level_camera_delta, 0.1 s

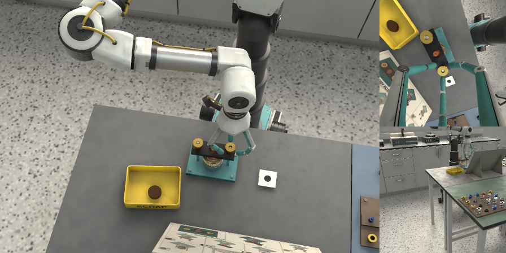R 103 1151 574, 1 100 0, 90 -1 43, 39, tips 0 -26 200, 22 14 200, -23 13 199. Base. Camera 2065, -1 87 49, 100 1 0

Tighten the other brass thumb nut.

R500500499499418500499t500500500i500500500m500500500 B500500500
